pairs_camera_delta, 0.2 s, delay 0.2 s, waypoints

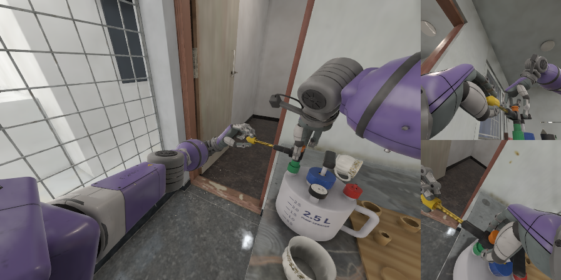R 255 36 420, 0 88 47, 61 -38 69, 35, tips 15 22 124, 24 73 125, 6 72 125, -10 40 66. L 142 -2 514, 77 28 -57, -24 96 16, 17, tips 16 -30 124, 24 -60 125, 7 -63 125, -10 -41 59. Base. Head 40 28. Camera 448, 0 -88 -47

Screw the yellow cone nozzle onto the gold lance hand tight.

R: position x=+0 y=+0 z=+0 grip=+1 thumb thumb_x=+0 thumb_y=-1 thumb_z=+0 index index_x=+1 index_y=+0 index_z=+0 ring ring_x=+0 ring_y=+0 ring_z=+0 | L: position x=+0 y=+1 z=-3 rotation rx=+1.5 ry=+1.0 rz=-0.8 grip=-15 thumb thumb_x=+0 thumb_y=-11 thumb_z=-3 index index_x=-1 index_y=+6 index_z=-2 middle middle_x=+0 middle_y=+6 middle_z=-2 ring ring_x=+0 ring_y=-1 ring_z=-3 | base forward=+0 left=+1 turn_left=+0.0 | head pan=-0.4 tilt=+0.2
